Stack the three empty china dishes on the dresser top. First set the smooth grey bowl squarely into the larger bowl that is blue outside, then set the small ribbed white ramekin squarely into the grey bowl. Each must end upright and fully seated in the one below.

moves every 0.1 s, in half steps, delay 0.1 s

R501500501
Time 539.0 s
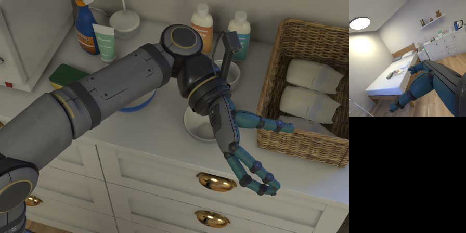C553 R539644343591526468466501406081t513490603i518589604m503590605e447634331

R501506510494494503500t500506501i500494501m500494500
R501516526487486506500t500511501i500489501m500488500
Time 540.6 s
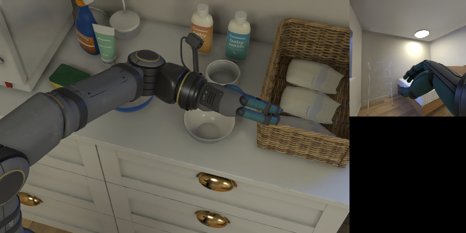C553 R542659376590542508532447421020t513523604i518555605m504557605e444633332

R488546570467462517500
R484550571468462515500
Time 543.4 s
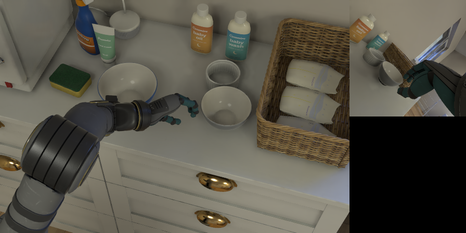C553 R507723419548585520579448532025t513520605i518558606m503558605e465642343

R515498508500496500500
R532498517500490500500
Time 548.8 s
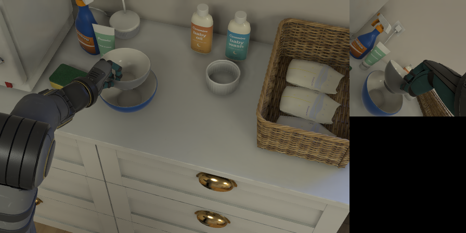C553 R466715440527586544545448573000t512530603i518540605m503542605e452636340

hold
hold
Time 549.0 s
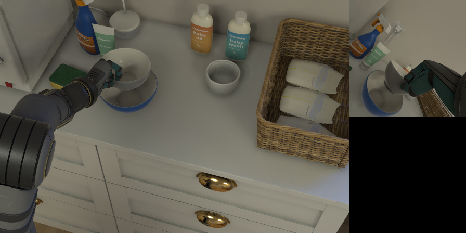C553 R466715440527586544545448573000t513530603i518540605m503542605e452636340

R500516500
R499534501503500500500
R499550501
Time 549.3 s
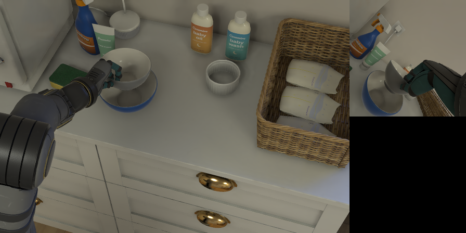C553 R466715440527586544545448573000t513530603i518540605m503542605e452636341

R499552501504500499500
R500538500
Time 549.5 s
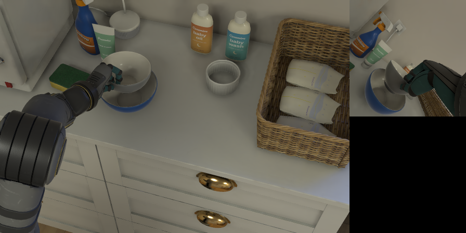C553 R466719440527585545545448573000t513530603i518540605m503542605e456638343

hold
hold
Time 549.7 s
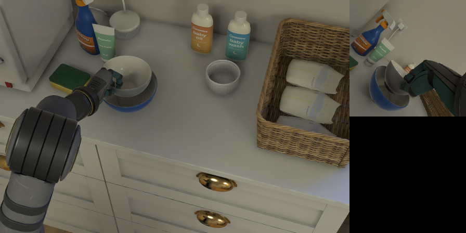C553 R466723440527585545545447572000t513530603i518540605m503542605e460641346

hold
hold
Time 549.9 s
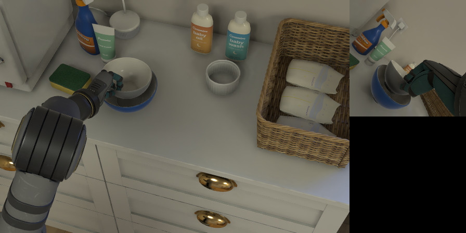C553 R466724440527585546545447572000t513530603i518540605m503542605e460642347

R501512501494500503500
R503524503490500504500
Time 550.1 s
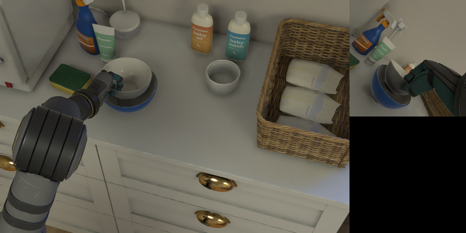C553 R466724440527585545545447572000t513530603i518540605m503542605e460642347

R503532503490500504500e521516514
R504530502491500502500e522518515
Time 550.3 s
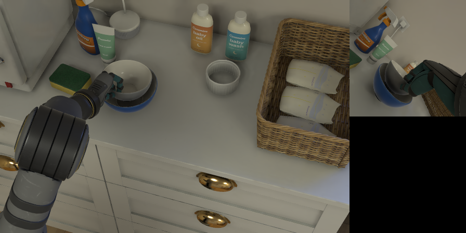C553 R466726440526586543545450574000t513530603i518540605m503542605e461642347

R501526501493500504500
R500520500491500505500t506529485i497477486m502486491
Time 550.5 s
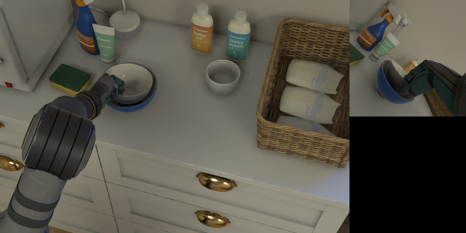C553 R466728440526587541546451575000t513530603i518540605m503542605e463644349

R501514501490500507500
R501510501490500507500
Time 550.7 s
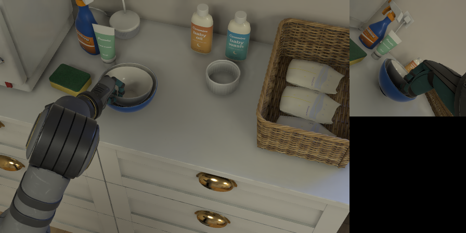C553 R466731440524589538546454576000t513530604i518540605m503542605e464645350

R503506500491500505500
R501502499496500504500
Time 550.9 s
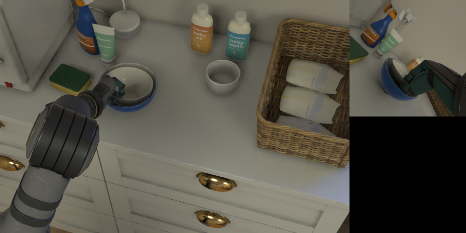C553 R466732440523591536547458577000t514530604i518540605m503542604e464645350

hold
hold
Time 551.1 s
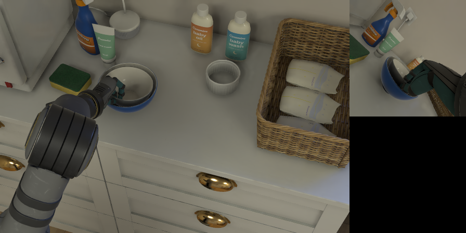C553 R466732440522591535547459578000t514530604i518540605m503542604e464644350

hold
R501500501t503523490i498482490m501490493
R501498501t501508497i499494497m500496498
R501494501t500499500i500501500m500501500
R501488501t500499500i500501500m500501500
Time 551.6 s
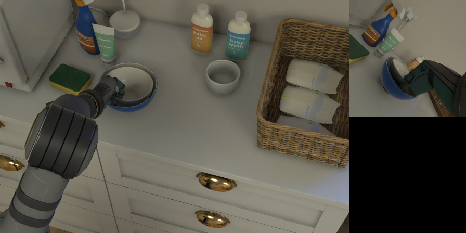C553 R466732440522591535547459578000t514530604i517540605m504542604e464644349

R503484500t500498500i500502500m500502500
R503476500t500498500i500502500m500502500
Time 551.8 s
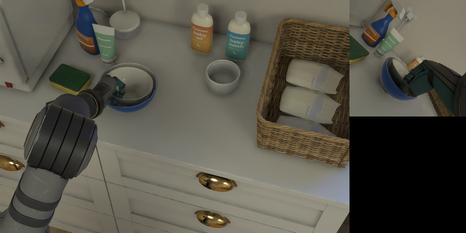C553 R466731440522591534548459578002t514528604i517542605m503543605e463644349

R508458500t500495500i500509501m500507500
R520444504t500489500i500515500m500513500
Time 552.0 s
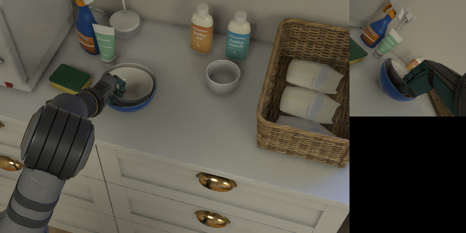C553 R466730440522591535548459578004t513527604i517543605m503544605e462643348

R556448514503500497500t500489500m500512500
R592464522506500497500t499492500e521504481
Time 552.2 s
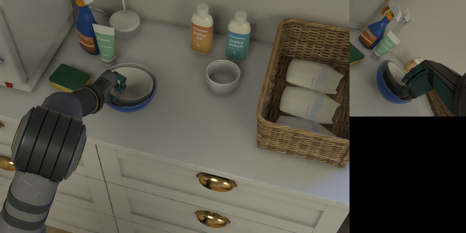C553 R467726440522591535547459578014t513523604i517549606m503550605e459641346

R625484528509500495500t499500500e557526492
R641496531510500493500t499504500e575542497
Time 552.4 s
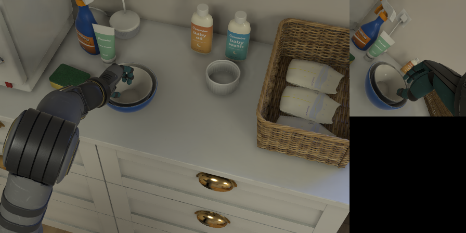C553 R473722442522591536547458577028t513516604i517557605m503557605e459640344

R648502533513500491500m500501500
R651506533515500492500
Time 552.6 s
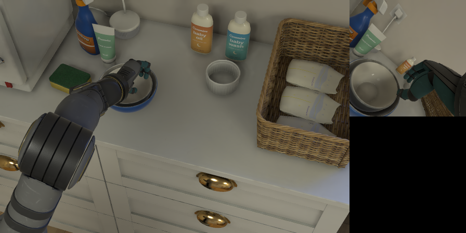C553 R483721445524589538547455576027t513517604i517558605m503557605e465643344

R651510533516498491500
R650516532515498492500
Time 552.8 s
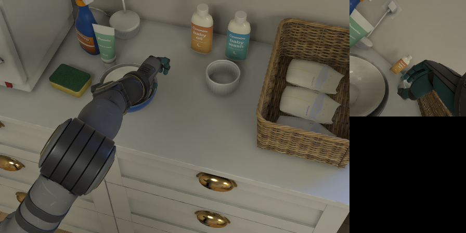C553 R495722448526587541545452575025t512520604i517558605m503558605e471647344

R639528528512498492500
R622538525510500493500e572590505
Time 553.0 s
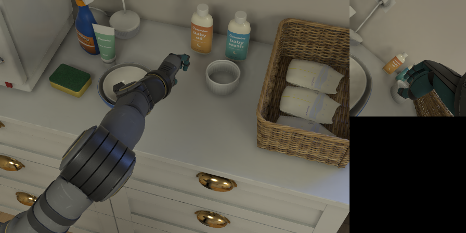C553 R507722451527585545544448573025t512520604i517558605m503558605e477653345

R595542519
R570540515
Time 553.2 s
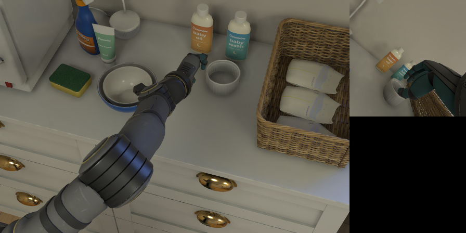C553 R517725453528584547543445572025t512520604i517558605m503558605e483659345

R541528509
hold
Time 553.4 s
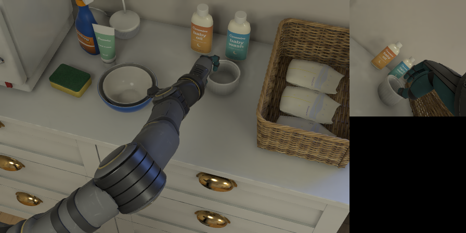C553 R524728455529583548543444571025t512520604i517558605m503558605e487665346

hold
hold
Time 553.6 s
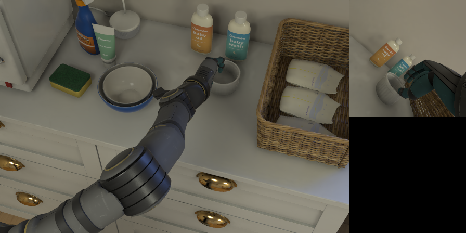C553 R526730455529582548543443571025t512520604i517558605m503558605e488667346

hold
hold
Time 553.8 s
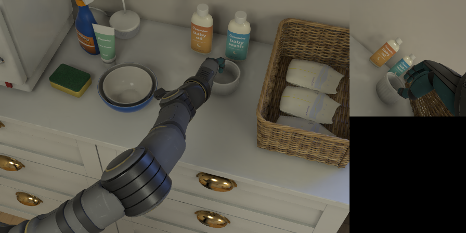C553 R526730455529582549542443571025t512520604i517558605m503558605e488668346

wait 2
R503512503
R505526506
R507540510
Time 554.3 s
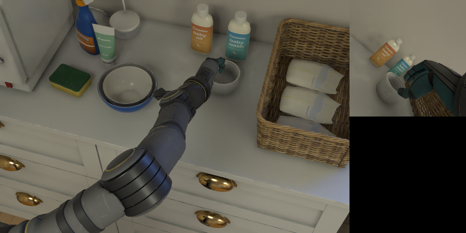C553 R526730455529582549542443571025t512520604i517558605m503558605e488668346

R508546512
R507544510
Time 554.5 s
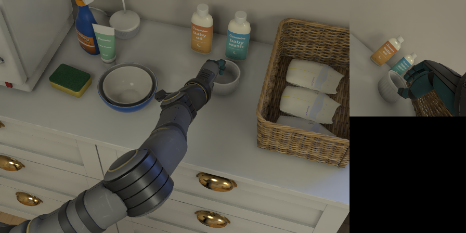C553 R527733456529582549543443571025t512520604i517558605m503558605e489670347

R505536509
R503524506
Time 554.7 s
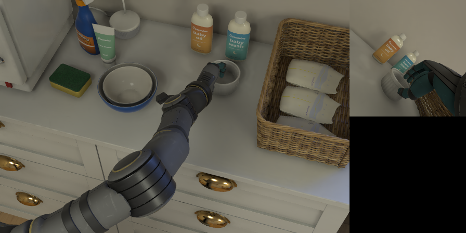C553 R527737457529582548543443571025t512520604i517558605m503558605e490673349

hold
hold
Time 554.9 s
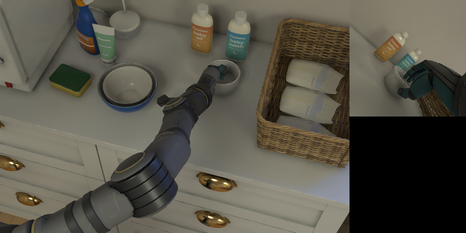C553 R528739458529582549543443571025t512520604i517558605m503558605e491675349

hold
hold
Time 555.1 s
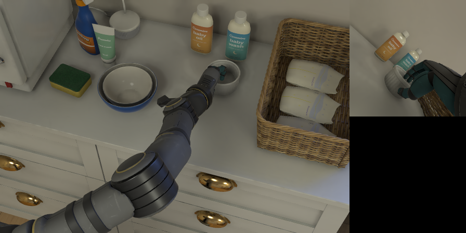C553 R528740458529582549543443571025t512520604i517558605m503558605e491676349

Rt500502500i500498500m500498500
Rt500504500i500496500m500496500
Rm500496500
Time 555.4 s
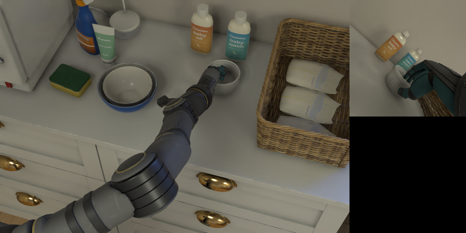C553 R528740458529582549542443571024t512521604i517557605m503557605e491676350

Rt500503500i500496500m500496500
Rt500503500i500496500m500496500
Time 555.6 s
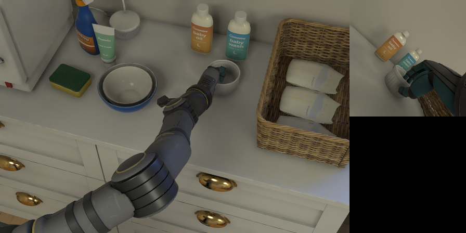C553 R528740458529582549542443571018t513523604i517554605m503555605e491676350

Rt500503500i500496500m500496500
Rt500503500i500496500m500495500
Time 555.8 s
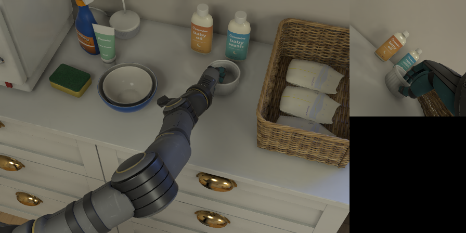C553 R528740458529582549542443571015t513525604i517552605m503552605e491676350

Rt500503500i500496500m500495500
Rt500503500i500496500m500495500
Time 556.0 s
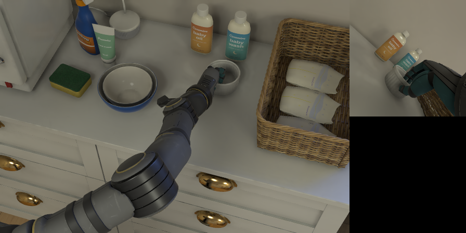C553 R528740458529582549542443571011t513526604i517550605m503550605e491676350

Rt500503500i500496500m500495500
Rt500503500i500495500m500495500
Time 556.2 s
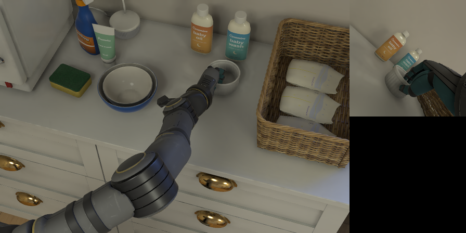C553 R528740458529582549542443571007t513528604i517548605m503547605e491676350

Rt500499500i500495500m501500500
Rt500502499i500498499m500499499
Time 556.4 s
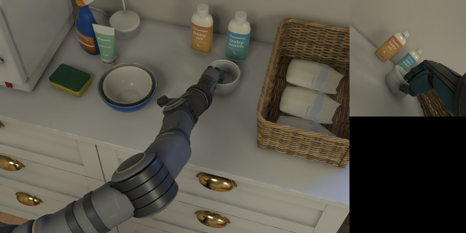C553 R528740458529582549542443571004t513529604i517546606m503546606e491676350

Rt501508498i500496498m500497498
Rt501515495i500493496m500495497
